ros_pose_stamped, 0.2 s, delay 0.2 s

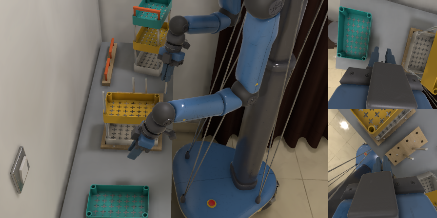R 311 -39 199, 23 26 -94, 77 -64 1, 9. L 477 298 153, 46 -7 -89, -15 -99 0, 22. Base. Camera 532 1216 1264, -12 -71 -70, -99 14 3
right_pose: {position: {x: 0.3106, y: -0.0388, z: 0.1992}, orientation: {x: -0.892, y: -0.418, z: -0.159, w: 0.069}}
right_gripper: {position: 0.0087}
left_pose: {position: {x: 0.4775, y: 0.2982, z: 0.1529}, orientation: {x: 0.968, y: -0.074, z: 0.237, w: 0.018}}
left_gripper: {position: 0.0221}
base: {forward: 0.0000, left: 0.0000, turn_left: 0.000}

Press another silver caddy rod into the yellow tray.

right_pose: {position: {x: 0.3164, y: 0.0430, z: 0.2414}, orientation: {x: -0.891, y: -0.418, z: -0.158, w: 0.073}}
right_gripper: {position: 0.0000}
left_pose: {position: {x: 0.4778, y: 0.2985, z: 0.1528}, orientation: {x: 0.968, y: -0.074, z: 0.237, w: 0.019}}
base: {forward: 0.0001, left: 0.0001, turn_left: 0.000}
